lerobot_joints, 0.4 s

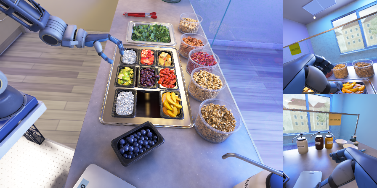R joints 17 -15 -4 137 85 30 -47, 590 -146 315, 40 63 -67, 88 -47 9, 81, tips 13 -10 103, 18 89 104, 3 90 105, -11 90 102. L joints 71 1 30 141 -31 -40 56, 603 358 261, 73 -11 -67, -53 -71 -46, 36, tips 12 -15 104, 18 -64 105, 3 -64 106, -10 -64 102. Torso joints 561. Camera 833 -93 627, -17 64 -75, 94 33 6
{"right_j1.pos": 16.6, "right_j2.pos": -15.0, "right_j3.pos": -4.4, "right_j4.pos": 136.6, "right_j5.pos": 85.2, "right_j6.pos": 30.1, "right_j7.pos": -46.9, "right_grip.pos": 100, "right_thumb_x.pos": 12.5, "right_thumb_y.pos": -10.3, "right_thumb_z.pos": 103.3, "right_index_x.pos": 17.8, "right_index_y.pos": 89.0, "right_index_z.pos": 104.3, "right_middle_x.pos": 3.3, "right_middle_y.pos": 89.6, "right_middle_z.pos": 105.3, "right_ring_x.pos": -10.6, "right_ring_y.pos": 89.9, "right_ring_z.pos": 102.2, "left_j1.pos": 71.3, "left_j2.pos": 1.2, "left_j3.pos": 30.4, "left_j4.pos": 141.0, "left_j5.pos": -31.3, "left_j6.pos": -40.3, "left_j7.pos": 55.7, "left_grip.pos": 45, "left_thumb_x.pos": 12.4, "left_thumb_y.pos": -15.3, "left_thumb_z.pos": 104.1, "left_index_x.pos": 17.6, "left_index_y.pos": -63.8, "left_index_z.pos": 104.9, "left_middle_x.pos": 3.4, "left_middle_y.pos": -63.9, "left_middle_z.pos": 105.6, "left_ring_x.pos": -10.5, "left_ring_y.pos": -64.2, "left_ring_z.pos": 102.3, "t1.pos": 561.4}

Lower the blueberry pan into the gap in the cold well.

{"right_j1.pos": 16.6, "right_j2.pos": -14.9, "right_j3.pos": -4.4, "right_j4.pos": 136.6, "right_j5.pos": 85.2, "right_j6.pos": 30.0, "right_j7.pos": -46.9, "right_grip.pos": 100, "right_thumb_x.pos": 12.5, "right_thumb_y.pos": -10.3, "right_thumb_z.pos": 103.3, "right_index_x.pos": 17.8, "right_index_y.pos": 89.0, "right_index_z.pos": 104.3, "right_middle_x.pos": 3.3, "right_middle_y.pos": 89.6, "right_middle_z.pos": 105.3, "right_ring_x.pos": -10.6, "right_ring_y.pos": 89.9, "right_ring_z.pos": 102.2, "left_j1.pos": 72.9, "left_j2.pos": 12.4, "left_j3.pos": 35.3, "left_j4.pos": 137.7, "left_j5.pos": -40.1, "left_j6.pos": -47.1, "left_j7.pos": 43.0, "left_grip.pos": 45, "left_thumb_x.pos": 12.2, "left_thumb_y.pos": -15.0, "left_thumb_z.pos": 104.1, "left_index_x.pos": 17.6, "left_index_y.pos": -63.9, "left_index_z.pos": 104.9, "left_middle_x.pos": 3.5, "left_middle_y.pos": -64.1, "left_middle_z.pos": 105.7, "left_ring_x.pos": -10.5, "left_ring_y.pos": -64.0, "left_ring_z.pos": 102.2, "t1.pos": 561.6}
